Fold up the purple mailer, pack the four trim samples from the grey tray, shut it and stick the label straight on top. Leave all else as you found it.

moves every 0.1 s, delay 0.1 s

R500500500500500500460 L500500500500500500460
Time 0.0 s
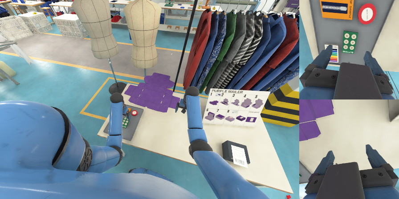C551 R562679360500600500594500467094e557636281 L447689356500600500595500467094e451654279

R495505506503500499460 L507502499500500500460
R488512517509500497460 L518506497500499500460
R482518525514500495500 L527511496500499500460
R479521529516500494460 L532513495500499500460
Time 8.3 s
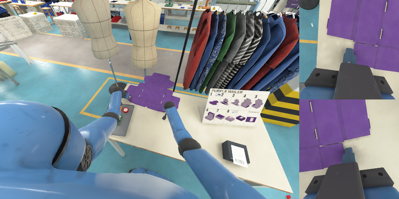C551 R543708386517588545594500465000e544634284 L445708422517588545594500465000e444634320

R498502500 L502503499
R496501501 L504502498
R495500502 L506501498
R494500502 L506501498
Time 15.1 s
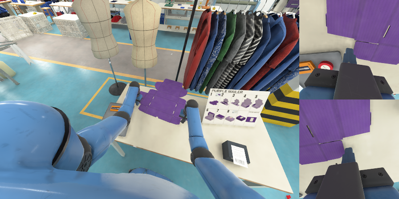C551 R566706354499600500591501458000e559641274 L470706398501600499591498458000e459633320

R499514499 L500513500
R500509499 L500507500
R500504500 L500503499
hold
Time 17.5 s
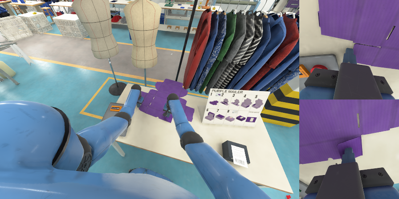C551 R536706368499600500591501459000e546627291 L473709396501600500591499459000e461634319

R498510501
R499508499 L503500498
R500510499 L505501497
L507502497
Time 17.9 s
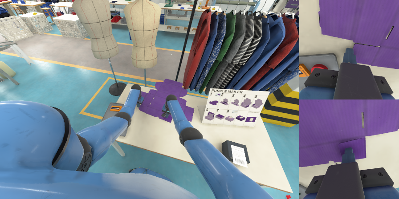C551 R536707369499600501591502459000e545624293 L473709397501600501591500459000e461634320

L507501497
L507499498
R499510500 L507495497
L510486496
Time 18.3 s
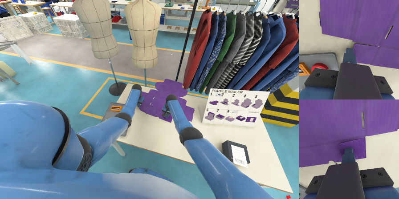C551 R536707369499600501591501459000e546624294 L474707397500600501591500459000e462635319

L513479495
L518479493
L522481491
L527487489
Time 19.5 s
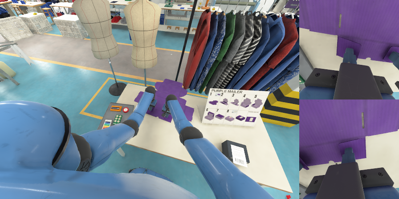C551 R535707369498600501591502459000e545624294 L502705384501600500591499459000e471639311

hold
hold
hold
L500502503
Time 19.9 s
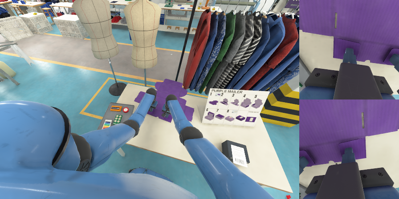C551 R536707369498600501591502459000e545624294 L502706384502600500591498459000e472639311

hold
R506505497500500500500 L494498506
R516497493501499500500 L484492510
R527486489501499499500 L476485514501499500500
R532475486 L472479513502499499500
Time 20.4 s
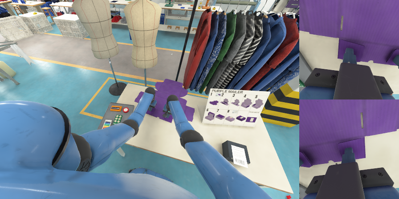C552 R540706366498600502592502460000e549632285 L498704385502600499591498459000e469639310

R531468485501500499540 L474473510502499499540
R524464486502500498500 L481467506502500500500
R510467493 L494470501502500501500
R493476501499500498500 L508480495
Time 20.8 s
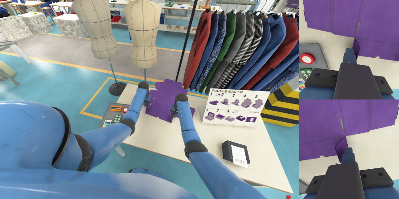C551 R551692362500600505592502460000e552638279 L488691390503600503592499460000e466639311

R487485505 L513489494500500501500
R492494503 L508496497
hold
hold
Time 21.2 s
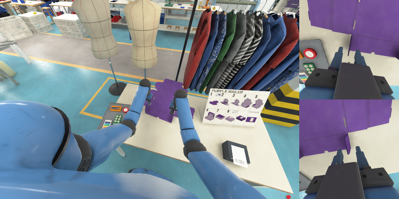C551 R547686362501600503592500460040e550636281 L492687388502600503592500460040e467640310

hold
hold
hold
R501511500500500500490 L501517498500500500490
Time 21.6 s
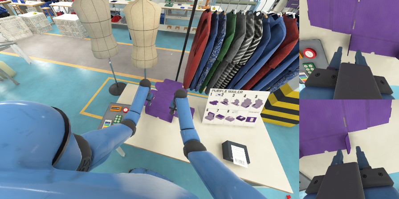C551 R547686363501600503592500460040e550636281 L492687388502600503592500460040e467640310

R502522499 L501532497
R502527499500499500500 L501531497
R502525499 L501521498500499501500
R501518499 L501510498
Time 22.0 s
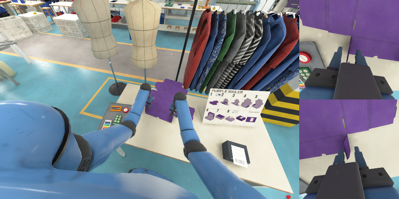C551 R548696362501600503592500461030e551636280 L492698387501600503592500460038e467640309

R501510500501500500470 L500502499500500500470
hold
R500501499500500500500
hold
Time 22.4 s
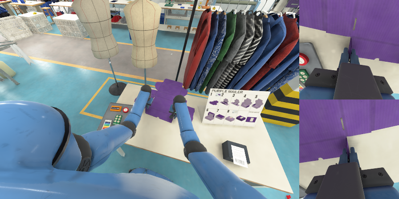C551 R548700362501600504592500461007e551637280 L492700387501600503592500461007e467641309

L500500500
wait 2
R495500488500505500500 L500500500500506500500
R490500477499511500500 L501500497500512500500
R489500470499512500500 L502500488500514500500
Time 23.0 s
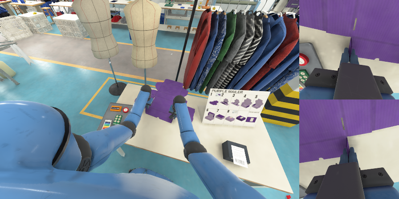C551 R547700359501600504589501455006e550640275 L492700386502600503589500455006e467641308

R491500466500511500500 L503500478500513500500
R495500465500508500500 L504500469500508500500
R500500466 L505500463
R504500467500501500500 L505500462500500500500
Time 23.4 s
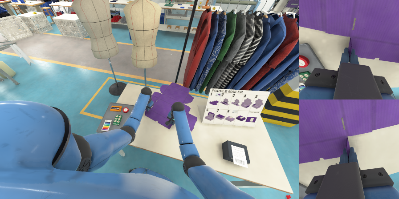C551 R544700344502600503583500444006e550648261 L494699376502600503583501445006e466647298

R508500467500499500500 L504500462499498500500
R512500468500496501500 L504500462499496500500
R514500468500493500500 L503500463499495500500
R514500468500492500500 L503500464500494500500
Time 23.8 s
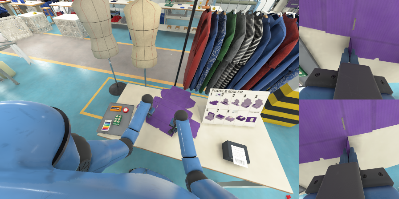C551 R548700329501600504586501449006e552654247 L496699360501600503586500450006e463653284

R513500467500491499500 L503500464500494500500
R511500465499491499500 L502500465500494500500
R510500464499492499500 L501500466500494501500
R509501464499492499500 L501500466500494501500
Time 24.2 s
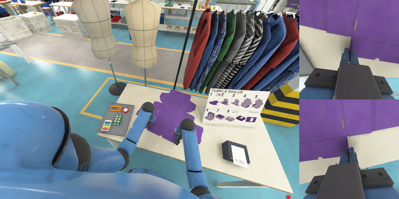C551 R553699315500600504591502458007e553656232 L497700343502600503590499457007e458656271

R509501464499492498500 L501500466500493501500
R510501464499493498500 L502500467501494501500
R511500467499494498500 L502500468501494502500
R508501478498495497500 L503500469501494503500
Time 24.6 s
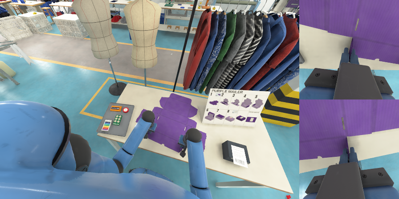C551 R556700301499600505593503464008e553656218 L499700327503600502592498462007e452657260

R505501491498496497526 L504500472501494503500
L503500484
hold
hold
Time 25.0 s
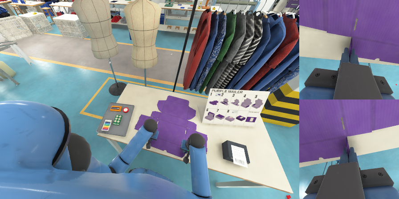C551 R558700297501600504594501467019e553656217 L500700317501600504594501467006e448656256

hold
hold
L500500500500500500528
hold
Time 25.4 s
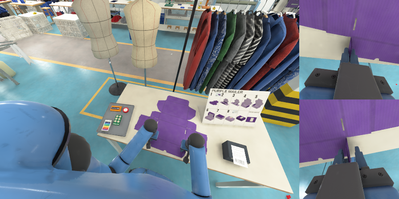C551 R558700297501600503595500468034e553656217 L500700318500600503594501467006e449656256

hold
hold
hold
hold
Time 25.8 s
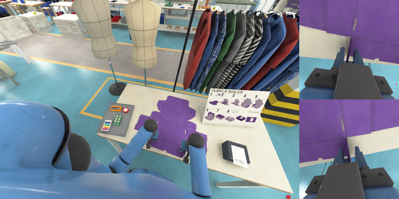C551 R558700297501600503595500468034e553656217 L500700317501600503594501467034e449656256

hold
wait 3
L500499499
hold
hold
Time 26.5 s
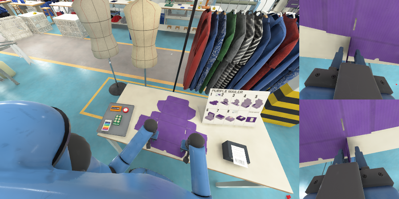C551 R558700297501600503595500468034e553656217 L500699317501600503594501467034e449656256

hold
R500497500 L500497500
R500491500e500491500 L500490500e500491500
R500483500e500482500 L500482500e500482500
R500478500e500478500 L500478500e500478500
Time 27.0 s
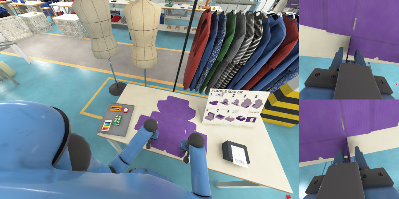C551 R558699297501600503595500468034e553655217 L500699317501600503594501467034e449655256

R499477499e500479500 L500478500e500479500
R500481500e500480500 L500481500e500480499
R500488500e500485500 L500488500e499485499
R500496500
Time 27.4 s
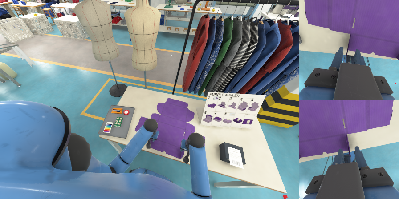C551 R558699297501600504595500468034e553656217 L500699317501600503594501467034e449656256

hold
hold
hold
hold
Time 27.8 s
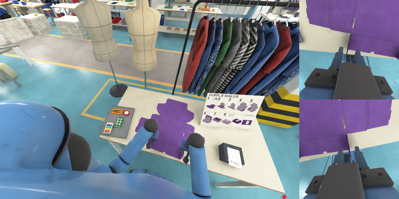C551 R558700297501600503595500468034e553656216 L500699317500600503594501467034e449656256

R515499511499500500466 L496499515499500500466
R531500523498501501500 L493500530
R537504531498501501500 L492503541498500500500
R538509535498501501500 L493505545
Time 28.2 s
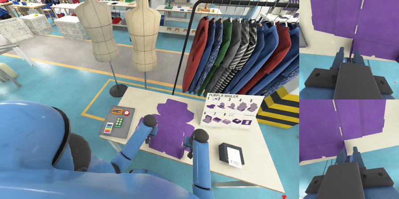C551 R569700306500600501594500467010e554657228 L498700329501600501594500467016e454657263

R536513538 L496508545499500500500
R532516539 L498512544
R530518539 L500515543
R529519540 L501516542
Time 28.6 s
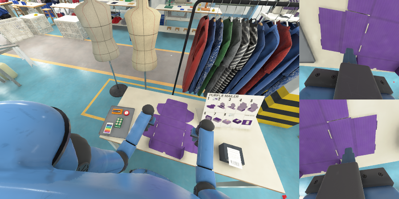C551 R583708322499600500594501466000e560653246 L497705348501600499594499467000e460654277

R529520540501500500500 L502517543500500499500
R529520539 L502517543
R525522533 L502517543
R518523524501500500500 L502517542
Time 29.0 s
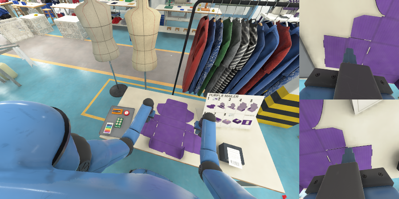C551 R596717338498600500594501466000e569645265 L497713367502600499594498467000e466649294

R509516512 L501519533
R501506503 L500520522
R497502500 L501514510
R496501500 L504506502
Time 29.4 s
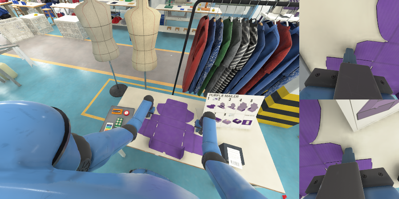C551 R598722342498600501594502466000e571642269 L497721378502600499594498467000e469642306

R494501501 L508503497
R492500502 L511501496
R494500502 L509499497
R496500502 L506498498
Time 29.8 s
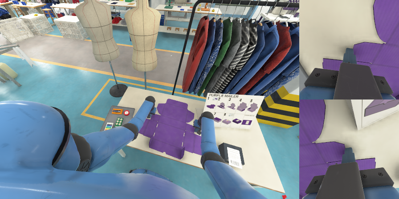C551 R596722342499600501594501466000e570642270 L500722377501600500594499467000e471641306

R496500502500499501500 L506496497
L506492497
L508484497
L512476495
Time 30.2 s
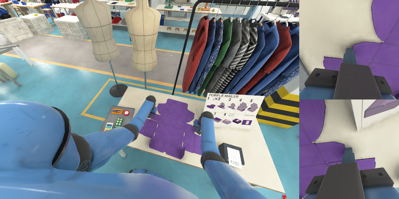C551 R596722342500600500594500466000e570642270 L501718377500600500594500467000e471642305

L517474493
L522477492
L526484490
L531491489
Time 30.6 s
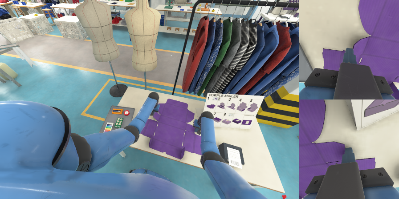C551 R596722343500600500594500466000e570642270 L509707375501600500594499467000e473643303

L533501488
R498500501 L534506488
L532514488
L529520489
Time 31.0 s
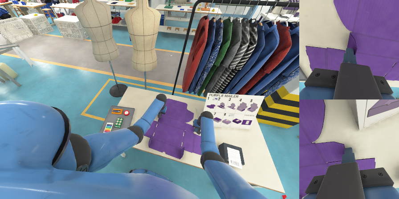C551 R595722343499600500594501467000e570642270 L523710369501600499594499467000e479641302

L522524492
L515525495
L507518498
L502510499
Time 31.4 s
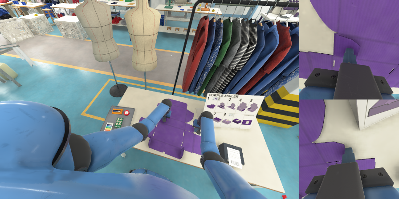C551 R595722343499600501594501467000e570642270 L530719367501600499594499467000e484637305

R497500501 L500508499
R495500502 L500509499
R493501503 L500510499
R493500503 L500510499
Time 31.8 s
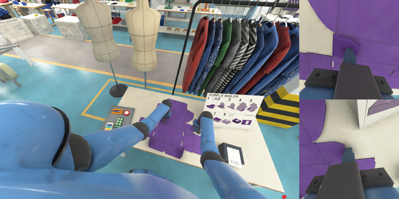C551 R595721344500600501594500466000e570642271 L530719368501600500594499467000e485637307

R493498503
R493494503
R490486504
R487478505
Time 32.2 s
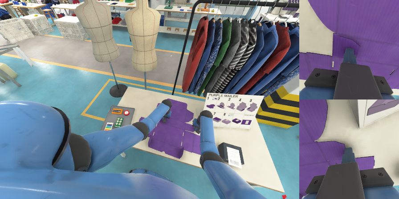C551 R594717344500600500594500466000e569643270 L530719368501600500594499467000e485637307

R482476507
R477479509
R472486511
R469493512
